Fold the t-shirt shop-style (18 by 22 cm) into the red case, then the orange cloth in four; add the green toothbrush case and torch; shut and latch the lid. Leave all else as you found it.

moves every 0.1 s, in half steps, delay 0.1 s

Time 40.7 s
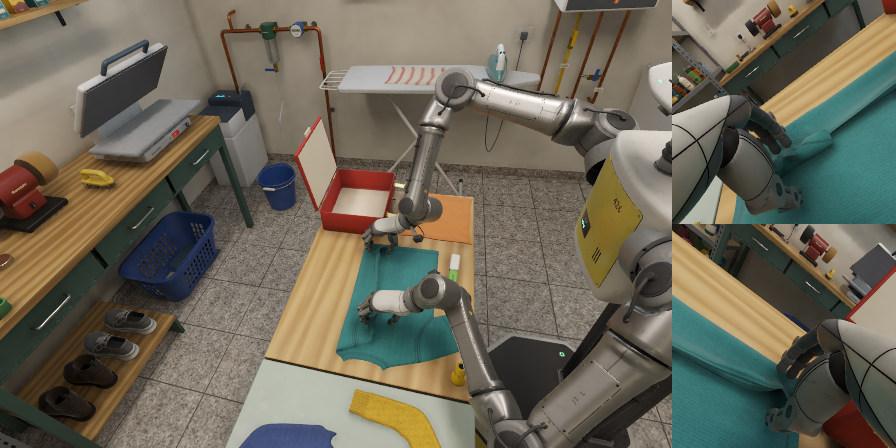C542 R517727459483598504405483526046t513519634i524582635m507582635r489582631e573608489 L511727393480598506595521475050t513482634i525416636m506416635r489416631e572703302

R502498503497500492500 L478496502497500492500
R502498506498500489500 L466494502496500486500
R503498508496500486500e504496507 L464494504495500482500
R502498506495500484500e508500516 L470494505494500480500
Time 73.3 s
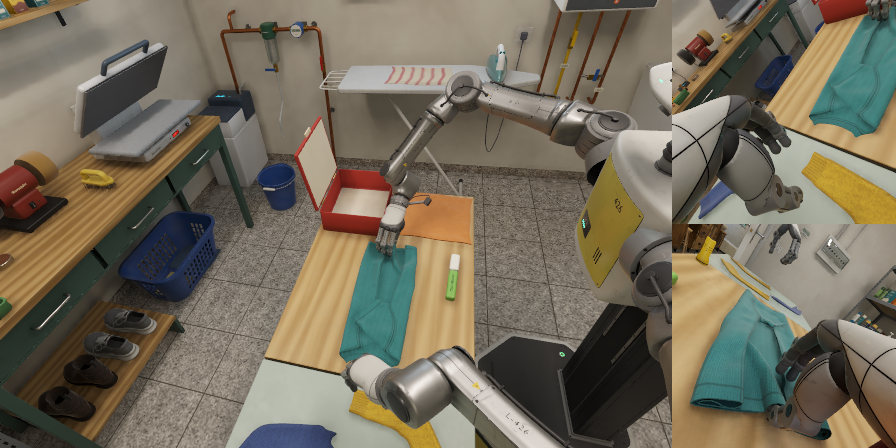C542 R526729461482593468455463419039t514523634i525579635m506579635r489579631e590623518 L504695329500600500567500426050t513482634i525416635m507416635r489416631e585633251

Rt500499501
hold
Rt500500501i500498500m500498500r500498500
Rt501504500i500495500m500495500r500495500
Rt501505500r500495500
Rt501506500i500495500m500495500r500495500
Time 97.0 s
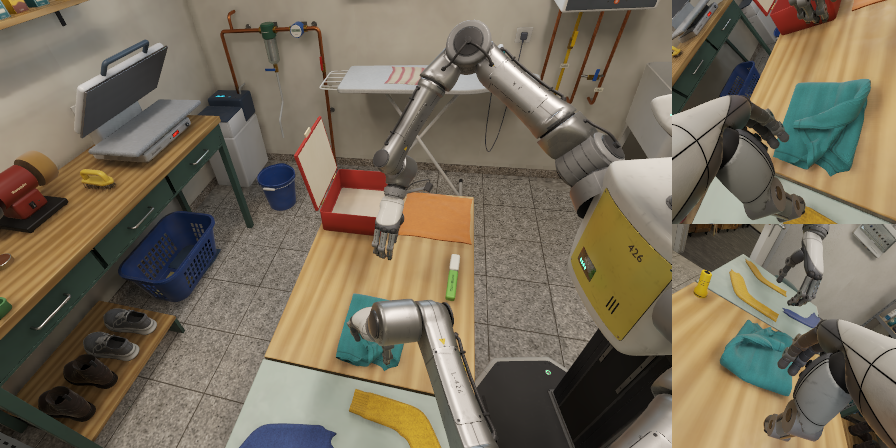C542 R524698433494599488458486410059t512513634i525588635m507588635r489589632e578580484 L507699358507599487549486414069t512492634i525406635m507406635r489406631e550660263

L509518567492516495500
L508520568491518496500
L507524571488518496500
L507530571486520497500
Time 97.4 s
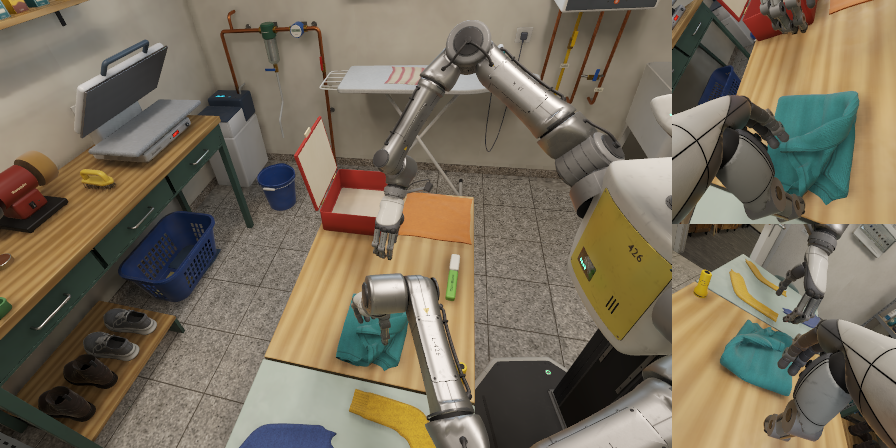C542 R524698433494599488458486410059t512513634i525588635m507588635r489589632e578580484 L509703373509598480537478410069t512492634i525406635m507406635r489406631e543660278

L507534567486520497500
L507544545486516497500
R502496496 L506550520489512498500
L505546504492506498500
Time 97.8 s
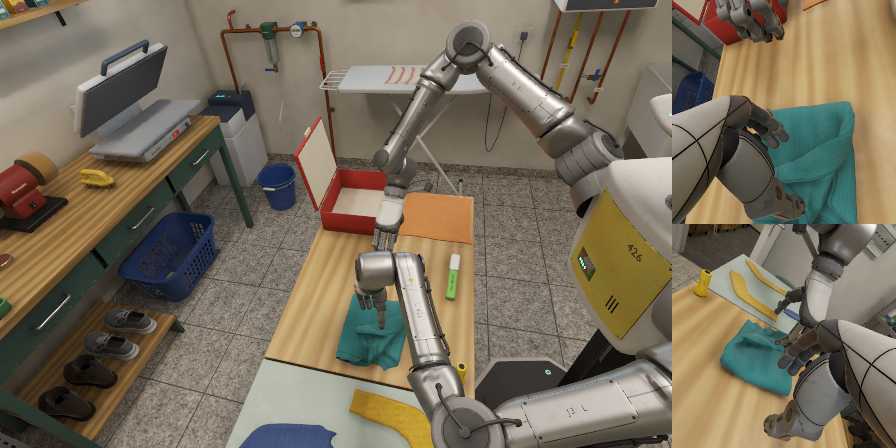C542 R524698433494599488458486410059t512513634i525588635m507588635r489589632e578580484 L510711386509594468524467409069t512492634i525406635m507406635r489406631e539660296

L505538497496502500500
L504522495498500501500
hold
hold
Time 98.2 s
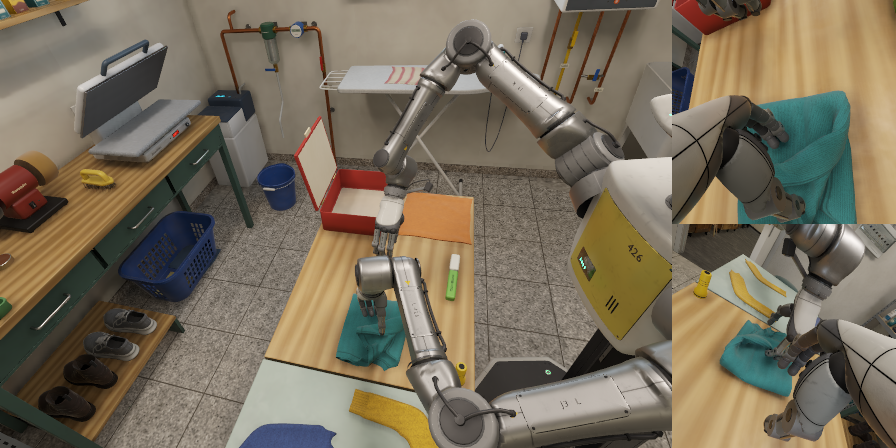C542 R524697433494599488458486410059t512513634i525588635m507588635r489589632e578580484 L510719386509593463521462410069t512492634i525406635m507406635r489406631e540663299

hold
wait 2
L502498496
L501498494
hold
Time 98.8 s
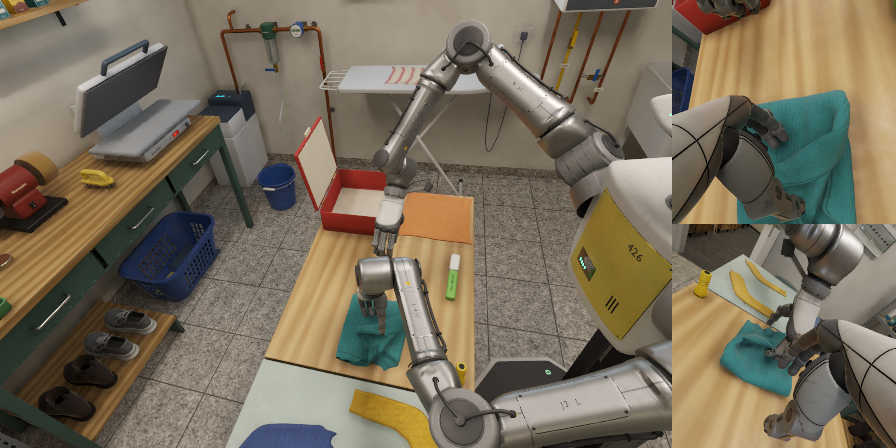C542 R524697433494599488458486410059t512513634i525588635m507588635r489589632e578580484 L510720386508593463521462410069t512492634i525406635m507406635r489406631e540663299

hold
hold
L502506496
L503512493
L503512486
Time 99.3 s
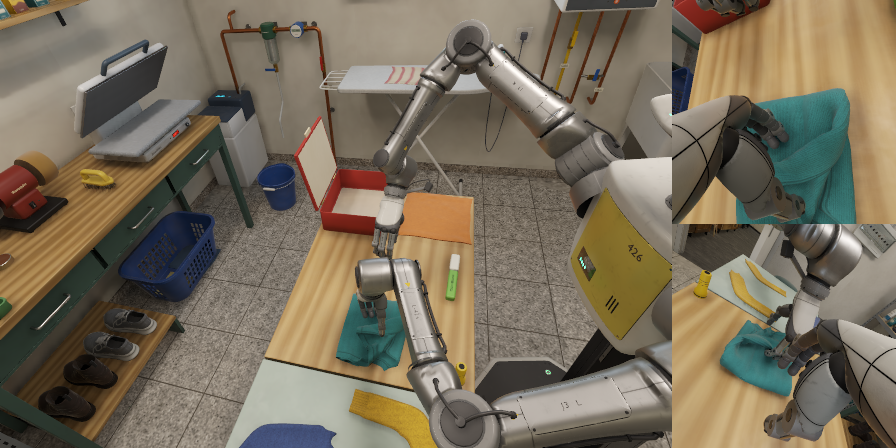C542 R524697433494599488458486410059t512513634i525588635m507588635r489589632e578580484 L510721386509593463521462410069t512492634i525406635m507406635r489406631e540663299

L502508480
L503506475
L505504471
L507500470
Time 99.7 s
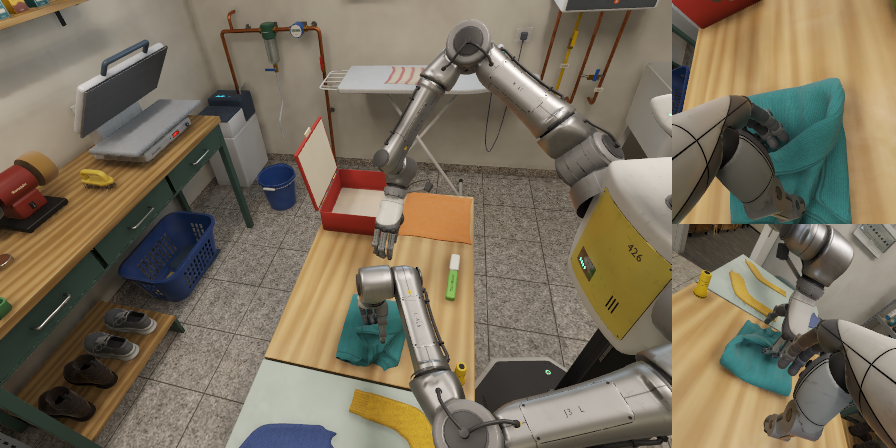C542 R524697433494599488458486410059t512513634i525588635m507588635r489589632e578580484 L510723382508593463521463410069t512492634i525406635m507406635r489406631e541665295

L507496470500496500500
L508492471500492500500
L509488473500490500500
L513486475500490500500e502490477
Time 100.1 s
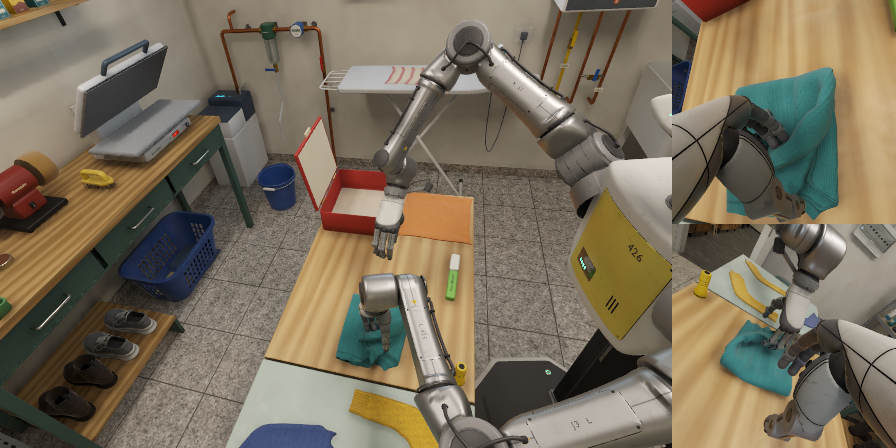C542 R524697433494599487458486410059t512513634i525588635m507588635r489589632e578580484 L512722376509593464525463410069t512492634i525406635m507406635r489406631e542665289

L513484475500488500500
L513482475500488500500
L513484475499486498500
L514484477499484498500
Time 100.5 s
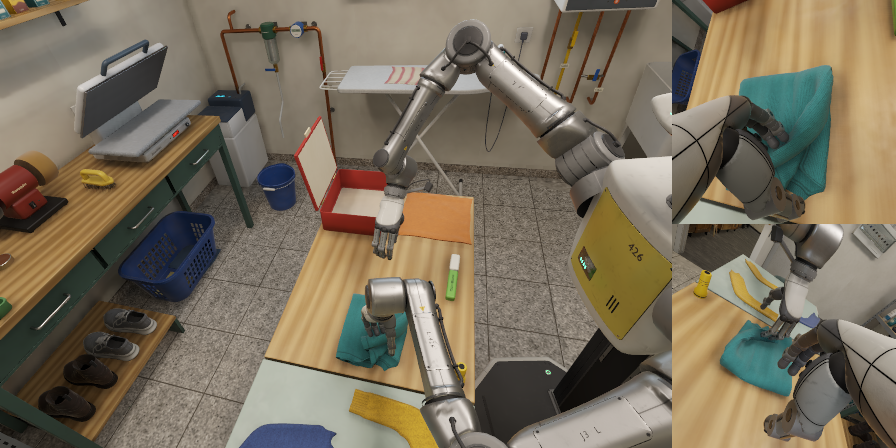C542 R524697433494599488458486410059t512513634i525588635m507588635r489589632e577580484 L514719371512593465532463413069t512492634i525406635m507406635r489406631e543664283

L513484480500484500500
L511484484500488500500
L510488486500490500500
L506494491
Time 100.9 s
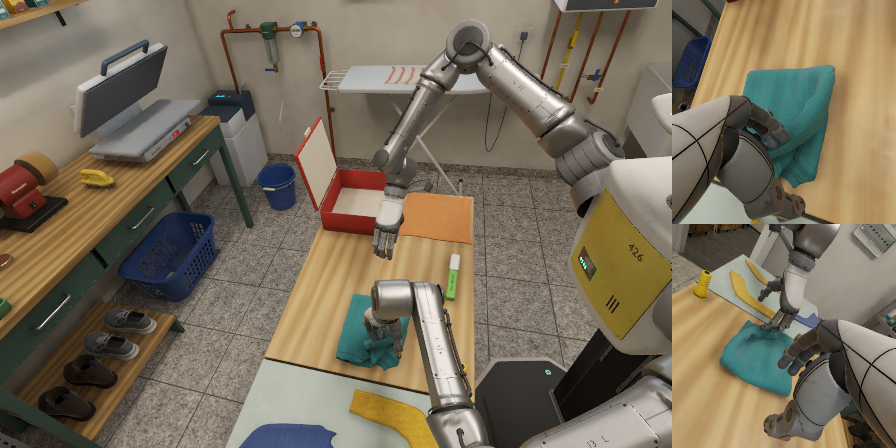C542 R524697433494599488458486410059t512513634i525588635m507588635r489589632e577580484 L516716368516593466540463416069t512492634i525406635m507406635r489406631e544663279

hold
hold
hold
L497496502503502501500t501495500i500504500m500503500r500504500
L490494504506504501500t501491500i500508500m500507500r500507500
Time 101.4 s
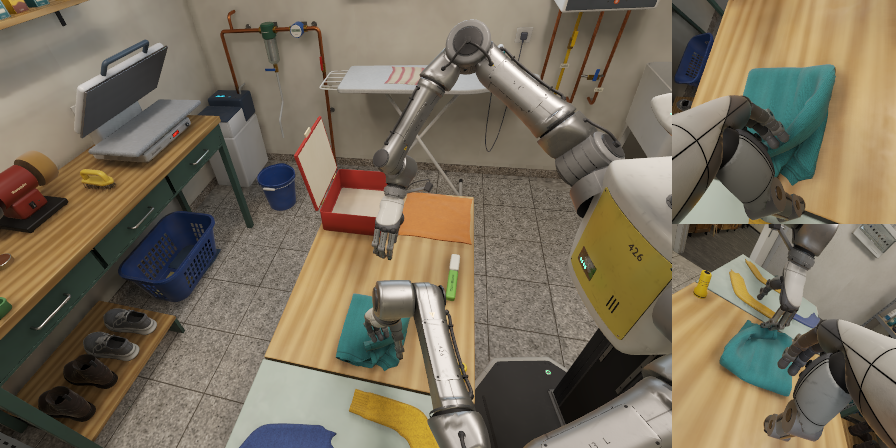C542 R524697433494599488458486410059t512513634i525588635m507588635r489589632e577580484 L517716367517593467542463417069t512492634i525406635m507406635r489406631e544663278

L485494507508504505500t501494500i500511500m500510500r500510500
L480494510510506505500t501495500i500505500m500505500r500505500
L479494511513506506500t501497500i500504500m500505500r500505500
L479496508513506506500t501497500
